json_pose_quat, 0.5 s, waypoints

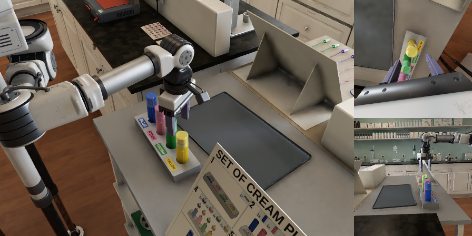R 531 -316 1044, 0 0 -100, -86 -50 0, 64. Base. Camera 226 -892 1654, 34 66 -67, 87 -49 -3
{"arm": {"position": [0.531, -0.316, 1.044], "rotation": [0.001, 0.867, -0.499, -0.002], "gripper": 0.064}, "base": [0.000, 0.000, 0.000]}

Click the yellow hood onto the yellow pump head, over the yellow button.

{"arm": {"position": [0.498, -0.281, 1.086], "rotation": [-0.001, 0.867, -0.499, -0.005], "gripper": 0.110}}
